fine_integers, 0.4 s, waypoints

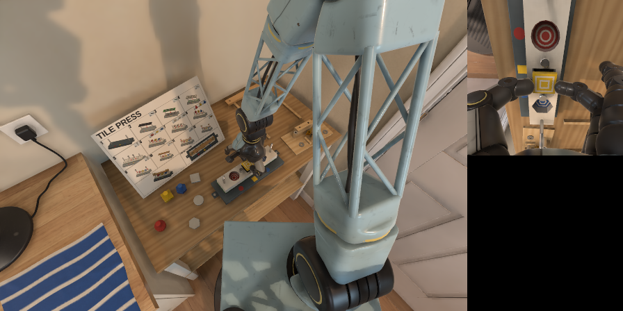R 441 159 874, 1 1 -100, 79 61 2, 30, tips 0 -29 158, 30 95 177, 0 24 160, -30 96 176. Base. Head 1 59. Camera 8 205 1646, 52 1 -85, 2 -100 0
44102,15919,87392,13757,28151,218,2988,0,-2875,15765,3034,9453,17658,0,2442,15975,-3034,9643,17604,0,0,0,225,10242

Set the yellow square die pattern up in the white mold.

44097,15850,86383,13713,28076,129,1540,0,-2374,15551,3034,9444,17665,0,1702,15652,-3034,9606,17621,3,1,0,225,10242
